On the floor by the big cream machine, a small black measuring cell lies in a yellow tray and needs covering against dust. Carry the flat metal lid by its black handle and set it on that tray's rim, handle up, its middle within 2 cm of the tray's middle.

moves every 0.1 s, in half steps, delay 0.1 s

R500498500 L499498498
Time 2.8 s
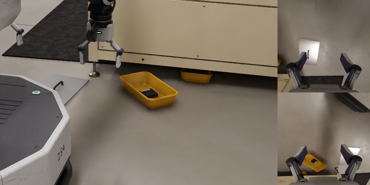C526 R476613528500600500401500515096e485481534 L388619583500600500401500515096e382493549

R499504498 L499504498
R497516499e497520503 L500516500e499520503
R498532501e496536501 L500532500e499538503
R500546500e497548503 L499546498e499550503
R500550500e498554507 L499550498e497554505
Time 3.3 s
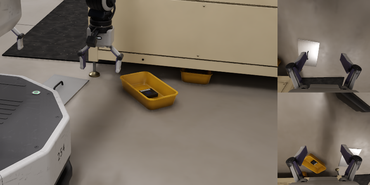C526 R476618528500600500401500515096e485485535 L388624583500600500401500515096e382497549

R499546498e497550505 L498546501e497548505
R499540498e499544503 L500540500e499544503
R500534500e497538499 L500534500e500540500
R498536501e498540501 L500538500e500542500
R498536501e497538499 L499536498e498542501
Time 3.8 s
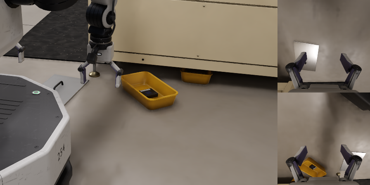C526 R476630528500600500401500515096e485497535 L388636583500600500401500515096e382509550

R499526498e498530494 L499526498e501532497
hold
hold
hold
hold
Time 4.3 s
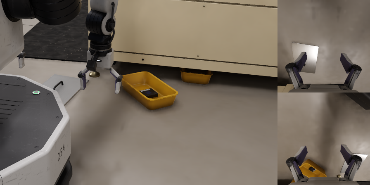C526 R476635528500600500401500515096e485502534 L388640583500600500401500515096e382515549

hold
R491506518504502499496
R481512538510504499488
R471518560516504499500
R463522575519506500491
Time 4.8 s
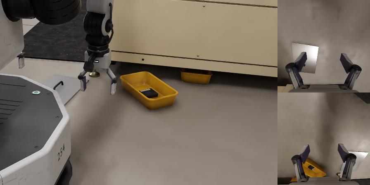C526 R473637533501600504401500517084e479503536 L388640583500600500401500515096e382515549

R457526587520506504500
R453528590522508510491
R452528593523508518500
R451528596522506524491
R450528594519504527500
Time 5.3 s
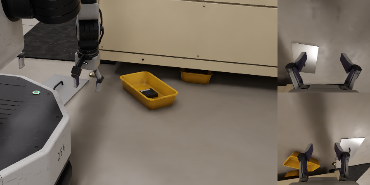C526 R462644557494597522403489522062e462511542 L388640583500600500401500515096e382515549

R450528594518504530491
R452528593516504531500
R452528593512504532491
R452526593510502530500
R452526593507502529491
